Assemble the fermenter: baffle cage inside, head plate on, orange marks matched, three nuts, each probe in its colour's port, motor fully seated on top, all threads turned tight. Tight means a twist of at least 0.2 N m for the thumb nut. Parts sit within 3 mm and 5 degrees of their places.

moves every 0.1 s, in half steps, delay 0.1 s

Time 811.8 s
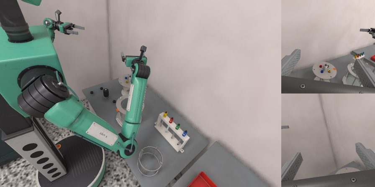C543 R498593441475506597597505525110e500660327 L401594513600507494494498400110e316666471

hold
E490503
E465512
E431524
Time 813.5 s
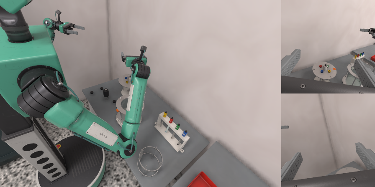C543 R498593440475507597597505525110e500660327 L401594512600507494494498400110e316666471

R521534454482516496460
R533554431480518497460
R539564416482516498464
R539566414484514496500
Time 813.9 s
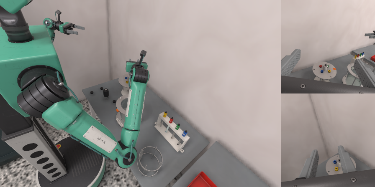C543 R503602431487520597599505513030e500658316 L401594512600507494494498400110e316666471

R539566414486512497500
R537564415485512499500e459496402
R536564417484514498500e457490408
R538566418479516499500e458484410
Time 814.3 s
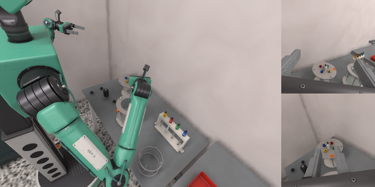C543 R512616413496530595600504503026e492658294 L401594512600507494494498400110e316666471

R539568414479518499500e459476413
R539566416479518499500e457476419
R539566416478518501500e457474425
R539564416478518501500e456474433
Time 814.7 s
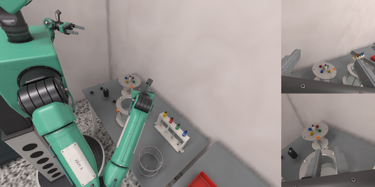C543 R520630396508543590599503490026e483654275 L401594512600507494494498400110e316666471

R538568414478520503500
R538568412478520503500
R538566414480518503500
R538566414480518503500
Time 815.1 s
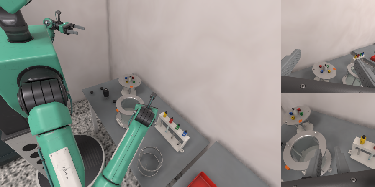C543 R528644378519557580597502476026e474648262 L401594512600507494494498400110e316666471

R537564415482516504500
R537564415483516505500
R537566415483514505500
R535566415483514505500
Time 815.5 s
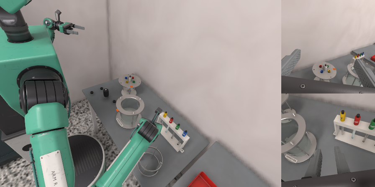C543 R537658361525567570594502465026e465645254 L401594512600507494494498400110e316666471

R534566417483514505500
R531568420483516507500
R526564433480518508500
R518554449480520510500
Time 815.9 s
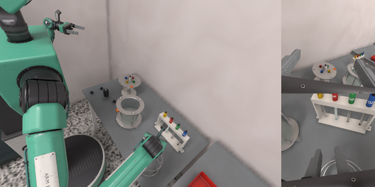C543 R544674343529577557588501453026e459642250 L401594512600507494494498400110e316666471

R508540471485514507500
R502526488492508504500
R499514497
hold
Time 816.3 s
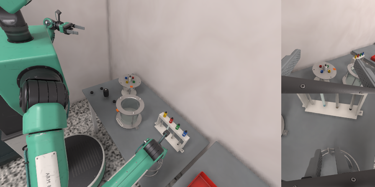C543 R546681339530582549585501447026e460642250 L401594512600507494494498400110e316666471

hold
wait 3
R496496499
R496494499
hold
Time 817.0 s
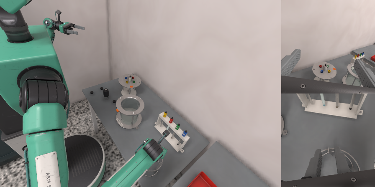C543 R546681339530582549585501447026e460642251 L401594512600507494494498400110e316666471

R498498499
hold
R498502499
R499518502
R499536502
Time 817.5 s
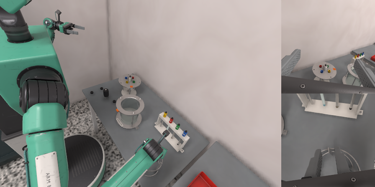C543 R546681339530582549585501447026e460642250 L401594512600507494494498400110e316666471

R499546502
R500546500498500499500e491522514
R498538499
R498526499
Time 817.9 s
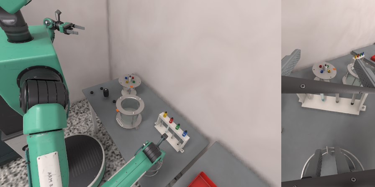C543 R546690340530582549585500447026e459646253 L401594512600507494494498400110e316666471

R498512499
R498504499
hold
R498498499500500500474
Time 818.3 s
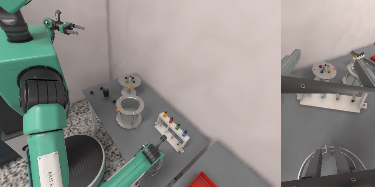C543 R546693340530582549585500447026e458647254 L401594512600507494494498400110e316666471

hold
hold
hold
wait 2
R498472499500496500500
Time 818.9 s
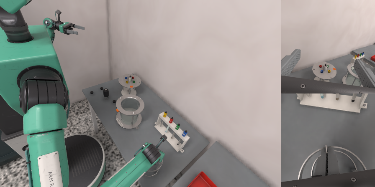C543 R546693340530582549585500447002e458647254 L401594512600507494494498400110e316666471

R496444501500492500500
R494414504501484498500
R490396511501476498500
R484388522500470500500
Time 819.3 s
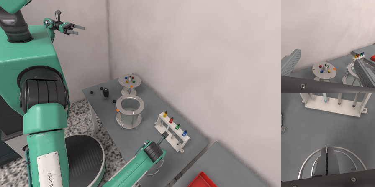C543 R545681340526582551589500454002e463640250 L401594512600507494494498400110e316666471

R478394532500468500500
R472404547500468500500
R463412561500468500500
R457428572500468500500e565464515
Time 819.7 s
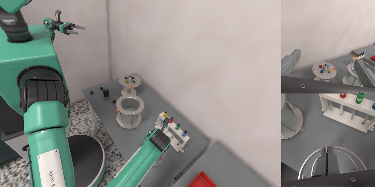C543 R541662347516582556596500473002e471632249 L401594512600507494494498400110e316666471

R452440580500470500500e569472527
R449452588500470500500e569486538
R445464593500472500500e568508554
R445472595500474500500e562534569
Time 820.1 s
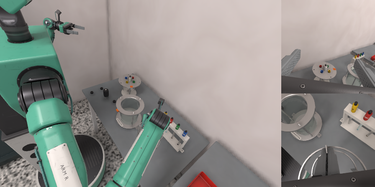C543 R532650363503582557600500494002e484626253 L401594512600507494494498400110e316666471

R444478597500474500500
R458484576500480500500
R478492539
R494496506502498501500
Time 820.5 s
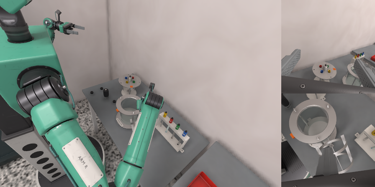C543 R522645383493582556599500512000e497634270 L401594512600507494494498400110e316666471

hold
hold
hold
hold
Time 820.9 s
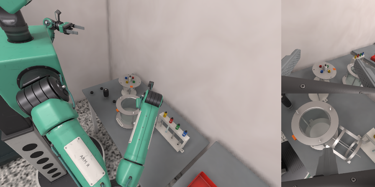C543 R521645382493582557599500513000e497634269 L401594512600507494494498400110e316666471

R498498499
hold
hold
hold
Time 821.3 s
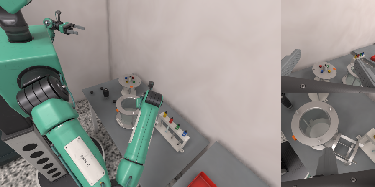C543 R521645383493582557599500513000e497634269 L401594512600507494494498400110e316666471

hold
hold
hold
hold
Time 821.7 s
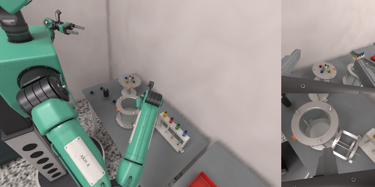C543 R521645382493582557599500513000e496634269 L401594512600507494494498400110e316666471

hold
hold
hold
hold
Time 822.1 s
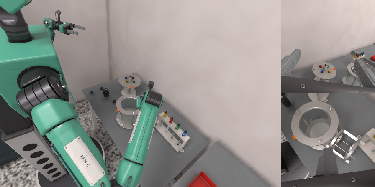C543 R521645382493582557599500513000e496634269 L401594512600507494494498400110e316666471

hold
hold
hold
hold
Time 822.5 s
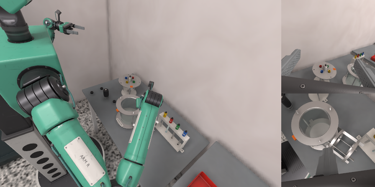C543 R521645382493582557599500513000e496634269 L401594512600507494494498400110e316666471

R505510498507494498526
R510524495514486497500
R517538493521478495500
R522544493525474494500
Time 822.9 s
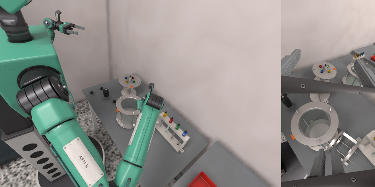C543 R522648382491579560598498517024e494635268 L401594512600507494494498400110e316666471

R524548494527474495500
R522548493527472495500
R522548491528472493500
R522548491528472493500
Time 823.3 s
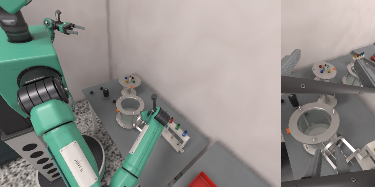C543 R528659381479565573592489537026e486643267 L401594512600507494494498400110e316666471

R522548491526472492500
R522548491526472492500
R522548491528472493500
R520548490528472493500
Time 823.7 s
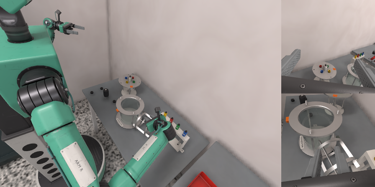C543 R533669379467552579583476551026e484651273 L401594512600507494494498400110e316666471

R520548490526472492500
R521546488526472492500
R521548488527472495500
R522548487525472494500
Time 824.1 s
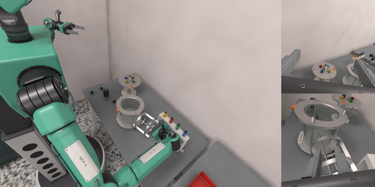C543 R538678377455540580572463559026e485656281 L401594512600507494494498400110e316666471

R519546488524474494500
R517540487524476494500
R512530491518482496500
R508520495512488496500
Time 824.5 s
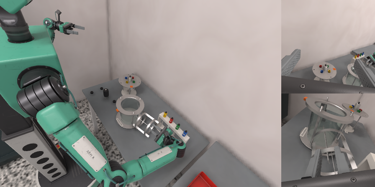C543 R542688375441527576558449563026e491659293 L401594512600507494494498400110e316666471

hold
hold
hold
hold
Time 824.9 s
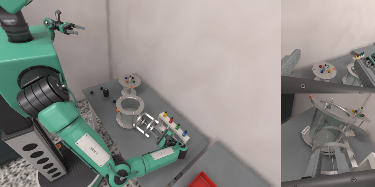C543 R543691374437524574554445563026e494659298 L401594512600507494494498400110e316666471

R497508509
R495518519500498500500
R493524525
R494522523
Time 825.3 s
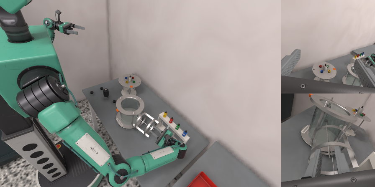C543 R543693377437524574553445564026e494659301 L401594512600507494494498400110e316666471

R493516519
R495510513501500498500
R495506507
R497502503
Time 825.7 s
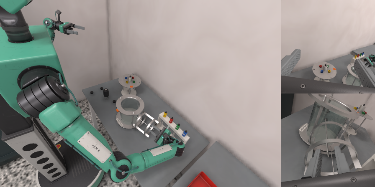C543 R542697380437524574553444564026e494660303 L401594512600507494494498400110e316666471

hold
R498498499500500500474
hold
hold
